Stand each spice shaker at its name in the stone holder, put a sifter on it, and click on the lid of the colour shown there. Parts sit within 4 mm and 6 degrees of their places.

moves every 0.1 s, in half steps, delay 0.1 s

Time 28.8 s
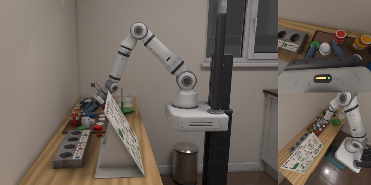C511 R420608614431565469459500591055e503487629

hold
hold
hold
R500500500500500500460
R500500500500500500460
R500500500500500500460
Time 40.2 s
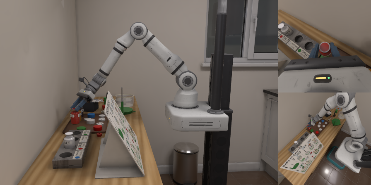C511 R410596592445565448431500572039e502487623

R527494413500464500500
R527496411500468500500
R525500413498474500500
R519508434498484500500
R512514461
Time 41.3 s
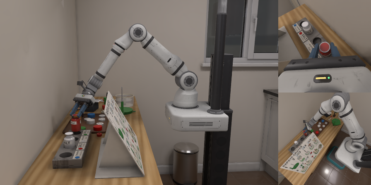C511 R417598567463565434413500549039e500490613

hold
hold
R498502502
R498508502
R498514500
R500518500
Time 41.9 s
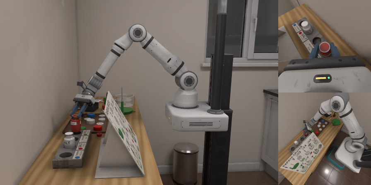C511 R417599567463565434413500549039e500490613

R500524500
R500530502
R500530500
R500522500
R502510500
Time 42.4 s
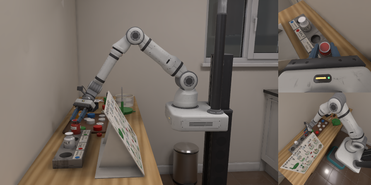C511 R417606567463565434413500550039e496494612

hold
hold
R502502500500500500516
hold
hold
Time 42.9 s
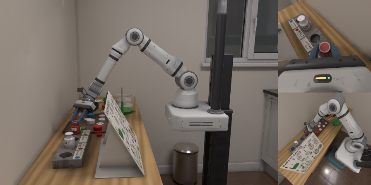C511 R417607567462565434413500550042e495495612

hold
R500496502
R505482514
R511466531500502500500
R512452559500512500500
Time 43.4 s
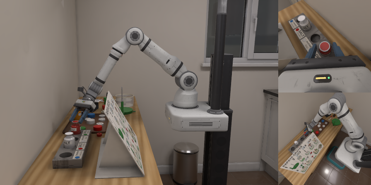C511 R418606568462565434413500549055e496494613

R508448582500522500500
R498458599500530500500
R489472606500534500500
R481484607500538500500
R478494603500538502500
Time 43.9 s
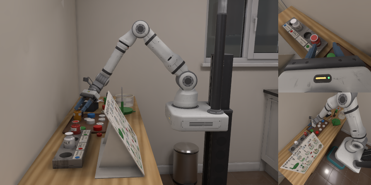C511 R418596591448565444427500568055e505484622

R476498599500538502500
R474504599500538500500
R472504601500538500500
R474506603500538502500
R475506607500538502500
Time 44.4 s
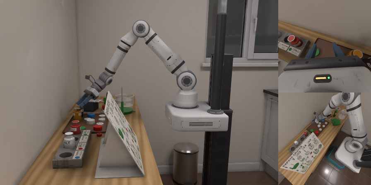C511 R411596617432564464453500588055e506483630

R473506611500536502500
R473506607500530502500
R476508599500524500500
R483512574500514500500
R489512547
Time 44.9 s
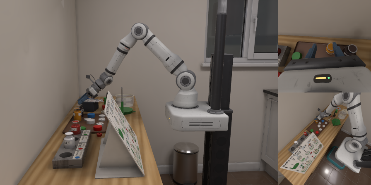C511 R405598643425563482477500597055e505486639

R494510523
hold
R500500500
hold
hold
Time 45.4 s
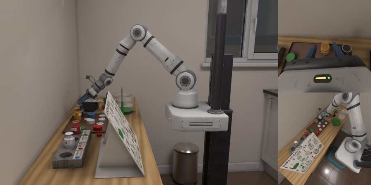C511 R404599648424563483478500598055e503489642

hold
R488522497
R477544494
R477554494
R488542497
R498522500
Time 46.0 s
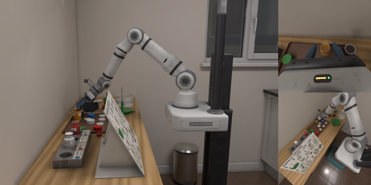C511 R400607647424563483478500598055e498494642

hold
hold
hold
R502500500500500500460
R500500500500500500460
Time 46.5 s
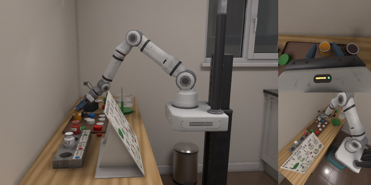C511 R400609647424563483478500598055e497497643

R500500500500500500460
R500500500500500500460
R502500500500500500490
R500500500500500500490
R500496498500500500490
R501478492
R500458482500498500500
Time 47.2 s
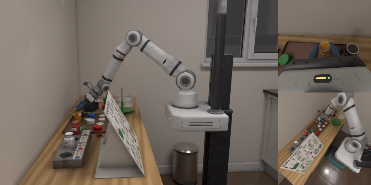C511 R400610647424563483478500598039e497497643

R501442452500492500500
R502440423500484500500
R502448401500476500500
R501458391500472500500
R500468387498470500500
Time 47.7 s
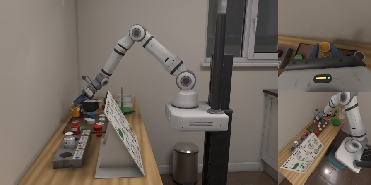C511 R400597633427563476469500595039e502489636

R500470385498470502500
R504472385500468500500
R504472385500466500500
R504472387500464500500
R504474387498464500500
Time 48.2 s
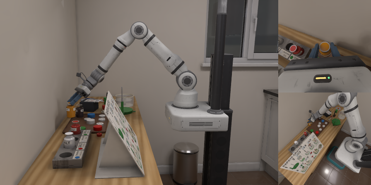C511 R401590603436564457444500583039e503486625

R504474387498464500500
R504474385500462500500
R504474387500462500500
R506474387498464500500
R507474389498464500500
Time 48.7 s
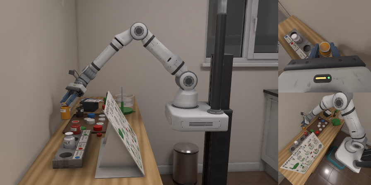C511 R402584574453564439420500561039e502488616

R507472389500464502500
R505472389500464502500
R504474387498466500500
R505484389498468500500
R505498391498470500500
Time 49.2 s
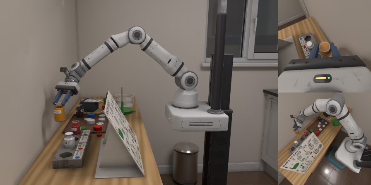C511 R403577545475563427406500533039e497494605

R505524397500472500500
R505550411500474500500
R504576437498478500500
R502584466498482500500
R503572488498490500500
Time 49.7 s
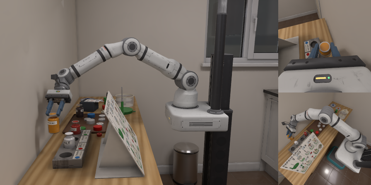C511 R404586521493564423400500509039e489511593

R502548498
R502524500
hold
R500502502
R500500502
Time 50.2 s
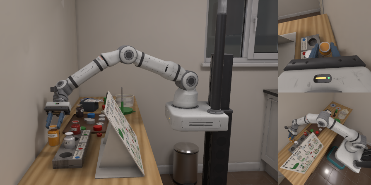C511 R405598519497563422400500505039e486519592

hold
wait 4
R502496500
hold
hold
hold
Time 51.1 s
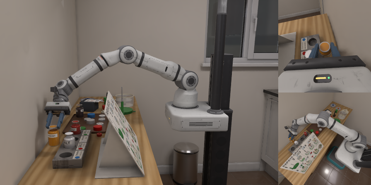C511 R405598519497563422400500505039e486519592

R502478500
R507456493
R526440475
R545444453
R564468433
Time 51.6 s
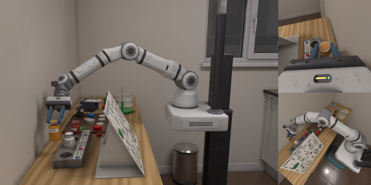C511 R408589516497563422400500505039e488514591

R569496427
R565528433
R551546447
R531550471
R513540489
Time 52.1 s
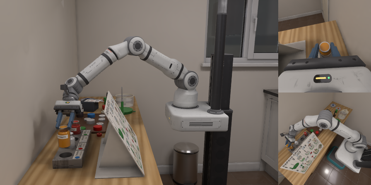C511 R423593500496563422400500505039e496508583

R504524500
hold
R500500500
hold
R500500500
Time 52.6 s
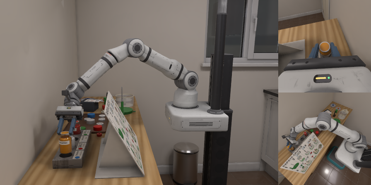C511 R424598499497563422400500505039e495510581

hold
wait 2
R500502502
R498506500
R498512500
R500516500
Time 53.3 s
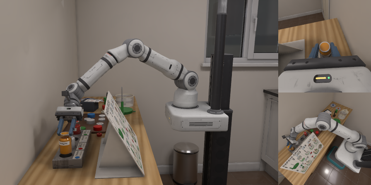C511 R423599499497563422400500505039e495511581

R500524502
R500530500
R500530500
R502522500
R500510502
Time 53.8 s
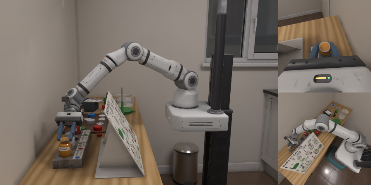C511 R423605499497563422400500505039e493515580

R500502502
hold
hold
R500500500500500500516
hold
hold
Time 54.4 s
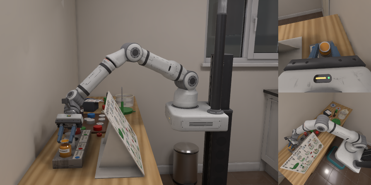C511 R423607499497563422400500505039e492516580

hold
hold
R502498500
R501490508
R500476524
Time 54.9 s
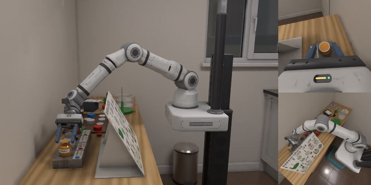C511 R423607499497563422400500505055e492516580

R499464550500504500500
R496458577500512500500
R494464597500518500500
R489474608500522500500
R487484612502524500500
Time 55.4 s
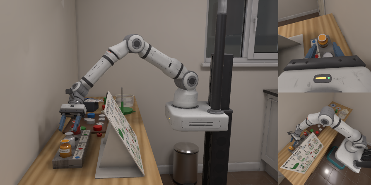C511 R422598516489563423401500514055e495505588

R485490612502526500500
R485494612500528500500
R483498612500528500500
R483500612502530500500
R484500614502532500500
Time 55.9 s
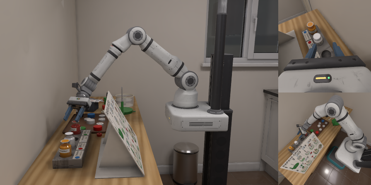C511 R418597545471563428407500537055e498494602

R486500614500532500500
R486502616500532500500
R484500614502534500500
R484500614502534498500
R484498614500534500500
